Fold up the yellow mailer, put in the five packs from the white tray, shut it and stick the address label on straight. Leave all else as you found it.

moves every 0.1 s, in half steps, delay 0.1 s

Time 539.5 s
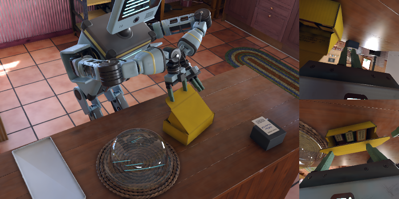C539 R546732550525595480565499576100e466682520 L583744581558553438572504569013e586686677

R487526509507500510500 L543498441523520517540
R485528510507500510500 L540502440523518517540
R487524509506500508500 L532498437523518517540
R487526509506500508500 L520502435523520517540
R487526509507500510500 L498504433523520517540
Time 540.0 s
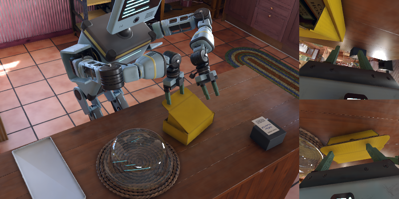C539 R543739553517598486565500576100e468685519 L595744565535575443583503556063e584682669

R487526509507500510500 L477508435523518517531
R487526509506502508500 L461508439523518517500
R487528509506502508500 L455508445523520517500e476514417
R489528508506500508500 L453508446523520517500
R491526509506500508500 L455510445523518517500
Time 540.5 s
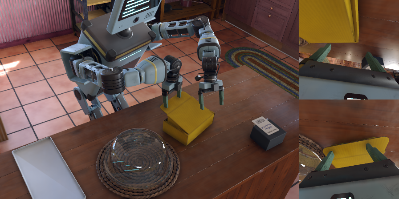C539 R539746555509599492565500576100e469690519 L589745548511590457591508541108e580685647

R491528509506500508500 L455514445523518517500
R490526507507500505500 L456514448523518517500
R490526507507502505500 L461530457522516515500
R492524506506502506500 L469546467518514513500
R496516505505500504500 L480548479511508508500
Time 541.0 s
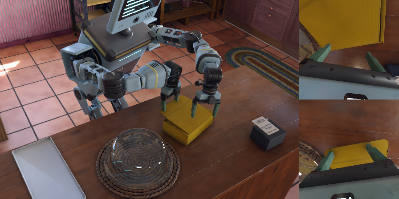C539 R536754557502600499565500576100e470696518 L575752533488597480595517526108e562700616

R497508504 L491542491
R499502503e503496501 L497526499
Re499492503
hold
hold
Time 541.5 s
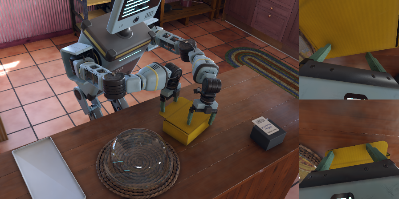C539 R536756558501600500565500576100e470695518 L573759531485597483595519524108e560704614

hold
hold
R502512504500502500500 L497504504499502498500
R502524508 L493506508499504498500
R502530508 L490506510502506499500e507488510
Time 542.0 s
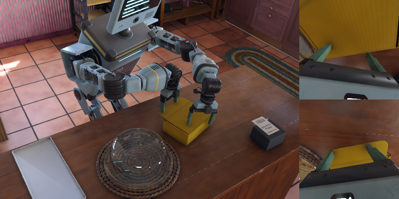C539 R536758558501600500565500576100e470696518 L573759531485597482595519524108e561703615

R500534509500502500500 L486508512
R500538509 L488510511504506498500
R500542509504502500500 L491514509502506499500
R500544509 L492510506496506505500
R498538505 L494500506488506511500
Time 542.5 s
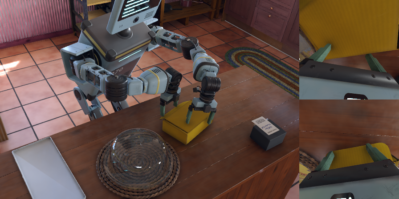C539 R537765559500600498566502575100e472699519 L571758532483597481595522522108e563701617

R504512500502502495500 L497488504483504514500
R510482490498502492500 L504478500480500518500
R515462485496500488500 L503476501480500518500
R516458487494498489500 L498478501482500517500
R517460484493498490500e494474501 L497484499488500511500
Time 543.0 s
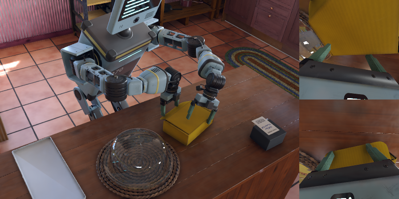C539 R538762558504600495567500574100e472699518 L571754533468588465591539515109e572704626

R521464480493500490500e495474503 L497494499
R527476474493500490500e496484502
R531488472493500490500e503490505
R532494471494500492500e505498504
R531498472494500492500
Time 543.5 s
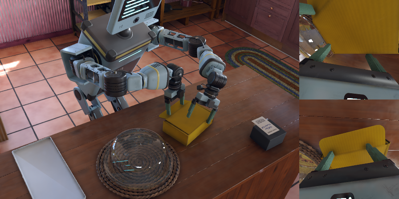C539 R545755551513599488567500574100e471693519 L571753533465586462590542513109e574705629

R520500482
hold
hold
hold
hold
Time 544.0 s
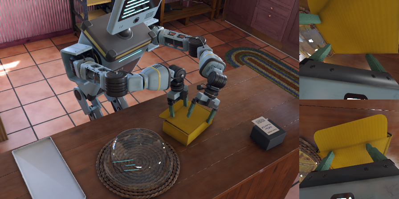C539 R548755548515598486567500574100e472694520 L571753533465586462590542513109e574705629

R481500515
R461500528501498502500
R454502536505498504500
R456506537506500506500
R463522533504500507500e495502496
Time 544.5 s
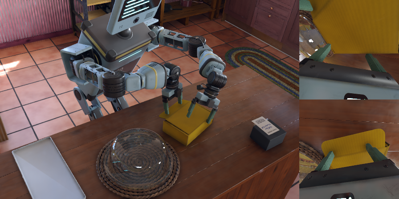C539 R541756555514598488567499575100e470694518 L571753533465586462590542513109e574705629

R470534525503500505500e502508499
R483540514501500502500e503516496
R496542505499500498500e504522498
R504538498497500495500e504516500
R505538497495500491500
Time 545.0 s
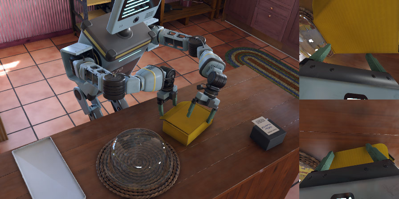C539 R536765558513598488567501575100e470697518 L571753533465586462590542513108e574704629

R507538496492500489500
R508538494492500489500
R510528493495500491500
R510520493
hold
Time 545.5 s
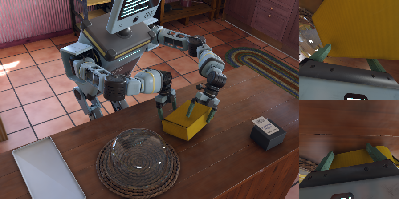C539 R537771558520596481567501574100e471698518 L571753533465586462590542514108e574705629

hold
R504504495 L514474501502504499492
L527450504501508497500
R503500494 L529452512500518491500
R503498496502500504500 L526470523501526486500
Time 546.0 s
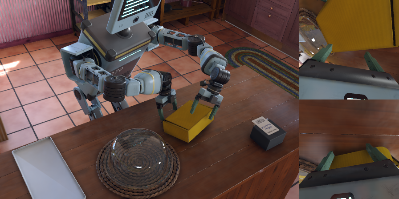C539 R537771558522596482566499575100e470699517 L574746534465586464591541509100e573702627

R501496497 L523484531502530483500
R499496498501500506500 L520496537501532481500e509482518
R501492497501500506500 L518502542501532481500e515484524
R501488497 L516504543502532483500e515488524
R504488498501500502500 L516508542500532484500e517490527
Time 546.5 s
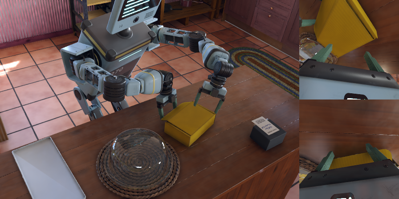C539 R537769558518597484566500575100e470699517 L580743543471592474595525482100e574698630

R503488496502500504500 L516512542502532483500
R503486496 L513510541502532483500
R502490499501500502500 L508518541503532485500
L506520540500532484500
L505522538500530484500
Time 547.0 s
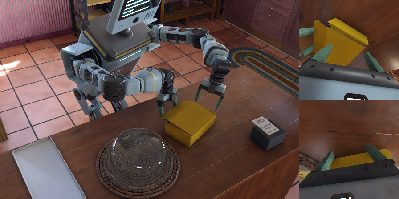C539 R537766558516598486566500575100e470698517 L583747555480596483588510453100e579696638

L505524538502530483500
L504522537503530485500
L502512521501518490500
L501504506
L500500500500500500500
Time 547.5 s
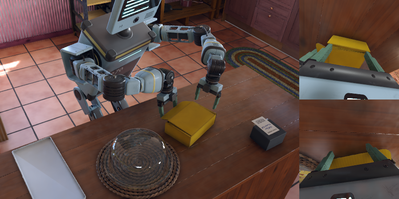C539 R537766558516598486566500575100e470698517 L584751563489599487576500435100e582696646

hold
L500502500
L502510499e498500496
L504520498e500502500
L504524498
L502524499
L502524499
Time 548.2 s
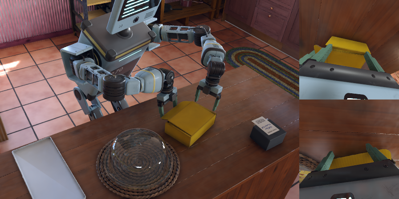C539 R537766558516598486566500575100e470698517 L584756563489599487576500435100e583698646

R503500496501500502500 L500524500
R506508494510498510500 L501520502
R510520493516498517500
R514524488511500512500
R519524485501500502500e506508503
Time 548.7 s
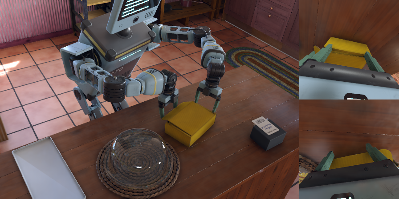C539 R537768557509599493566500576100e471700517 L584757563488598487576500435100e583699646

R522514481491500491500
R522502481483498482500
R522490481481500476500
R520478482478500476500
R516472487482500480500
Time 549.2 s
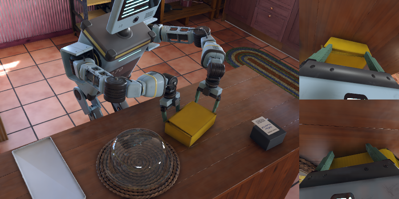C539 R541771554518597485566500576100e471700518 L584757563488598486576500435100e583699646

R511468492487500484500
R510466493493500490500
R508470494495500496500
R506480494
hold
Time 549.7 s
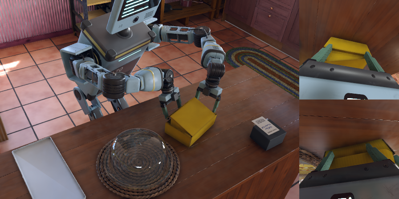C539 R543763552529592475566500575100e470695518 L584757563488598486576500435100e583699646

R505498497499500498500
Re498492501
hold
hold
R508488494
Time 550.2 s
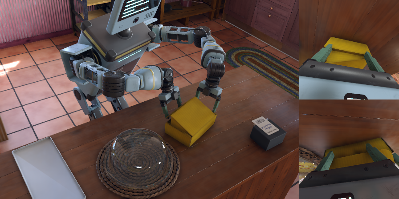C539 R543762552530592474566500575100e470694518 L584757563488598486576500435100e583699646

R512478489500498500500
R517474486501498502500
R519478485504500503500
R522482481506500506500
R525488480510498510500
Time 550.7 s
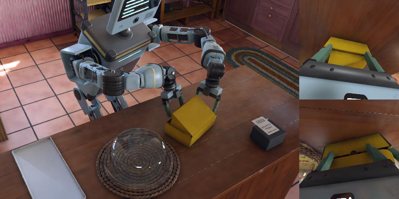C539 R545757550528593476566500575100e469692518 L584757563488598486576500435100e583699646

R527494479513498516500
R525498480514500517500
R516498487510500510500
hold
hold
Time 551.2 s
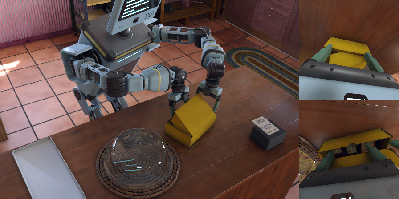C539 R550756546516598486566500575100e473695520 L584757563488598486576500435100e583699646

hold
L514484501
L529448498e493474495
R504500498 L538430491499494503500e486466487
L535436486499488507505
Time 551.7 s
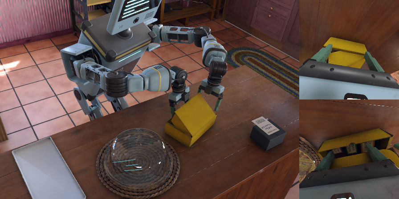C539 R550756546516598486566500575100e473694520 L587752563488598487576501435100e582697645

L530456484499482512500
L522464481497476515505
L510476476496472518500
L500482470497470520500
L491490466499472519500
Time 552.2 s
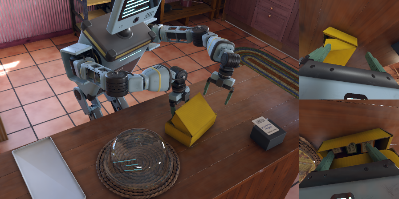C539 R550756546516598486566500575100e473694520 L594739558479596482586509450108e579694639

L486496465498472517500
L481500465496472518500
L480504467497472520500
L480506467497472520500
L479506466496472518500
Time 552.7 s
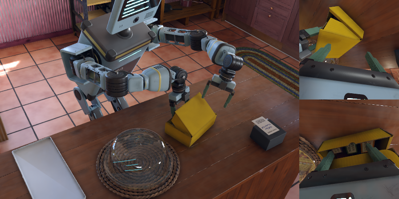C539 R550755546516598486566500575100e473694520 L590738549468591473593525474108e576698633

L478510467496472518500e501508497
L478512468497472520500
L479514470497472520500
L479518470499472519500
L478520467498474517500
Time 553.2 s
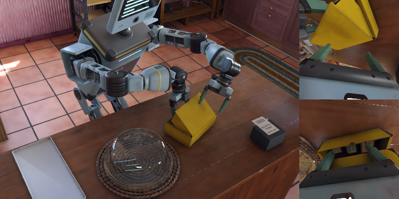C539 R550755546516598486566500575100e473694520 L584740540461583461591542499108e576701632

L473524462496480514500
L466544462498488508500
L463558465
L478542480
L494514494
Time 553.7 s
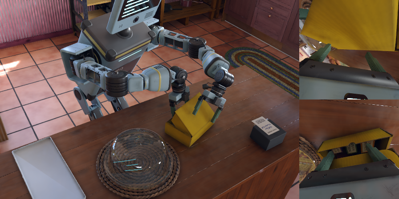C539 R550756546516598486566500575100e473694520 L575751530459579454585551512108e574709628

hold
hold
L496506505506502494500e496484497
L492506506510502490500
L489508508513502486500
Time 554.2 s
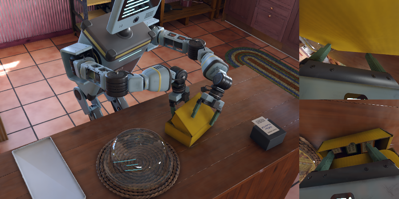C539 R550756546516598486566500575100e473695520 L575752529460579454585551513108e574708628

L490512510514502488500
R502494499 L491520509
R500490500 L495530507506504494500
R499488503 L495536507
R496488505 L492536506
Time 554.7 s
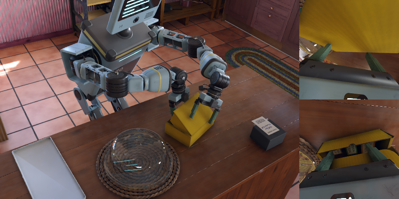C539 R550757546516598487566500575100e473695520 L574752530465584459587545517108e573705627

R494492506 L495536503503504494500
R489492506 L495542503
R478484514 L495538503
R475470518e487476498 L497534504
R497466499e495478503 L497530504
